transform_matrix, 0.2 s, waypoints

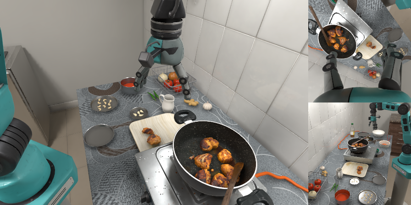R 233 -360 458, 1 -1 -100, 3 100 -1, 106, tips 0 -61 122, 19 60 124, 0 60 124, -19 60 124. Camera -100 -460 680, 75 27 -61, 36 -93 3
matrix: -0.999 0.033 0.007 0.233 0.032 0.999 -0.012 -0.360 -0.008 -0.012 -1.000 0.458; gripper: 0.106; thumb: 0.000 -0.061 0.122; index: 0.019 0.060 0.124; middle: 0.000 0.060 0.124; ring: -0.019 0.060 0.124

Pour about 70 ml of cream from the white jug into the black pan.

matrix: -0.984 0.173 0.041 0.256 0.170 0.983 -0.064 -0.368 -0.051 -0.056 -0.997 0.448; gripper: 0.098; thumb: 0.000 -0.060 0.121; index: 0.019 0.059 0.123; middle: 0.000 0.059 0.123; ring: -0.019 0.059 0.123
